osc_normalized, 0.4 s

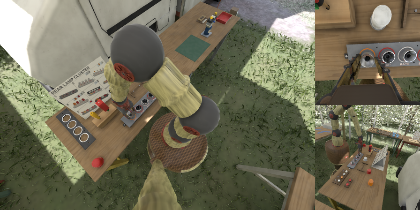R 367 156 72, 0 0 -100, 23 -97 0, 48. Base. Camera 22 158 894, 31 -24 -92, -60 -80 0

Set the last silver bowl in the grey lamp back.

[-0.010, 0.003, -0.128, 0.000, 0.000, 0.000, 0.31, 0.000, 0.000, 0.000]
